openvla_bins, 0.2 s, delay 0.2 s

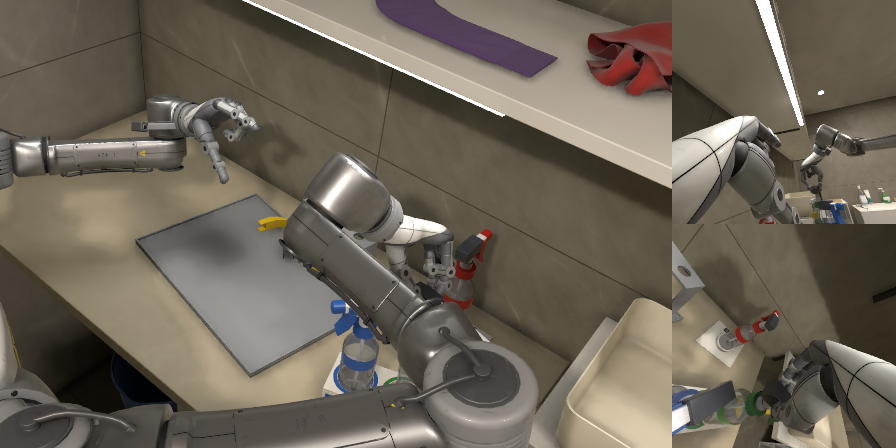R 133 102 1014, 23 92 32, 78 -37 50, 16, tips 16 32 134, 24 65 135, 9 65 135, -11 47 60. L -169 -123 1188, 51 76 -41, -55 65 52, 74, tips 9 10 133, 16 -113 134, 7 -47 81, -11 -43 72. Base. Camera 976, 10 -77 -63

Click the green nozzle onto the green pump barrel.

128 128 128 131 122 136 2 128 128 128 128 128 128 128 128 128 128 128 128 128 128 128 128 128 128 183 128 128 128 128 128 128 128 128 128 128 128 128 128 128 128
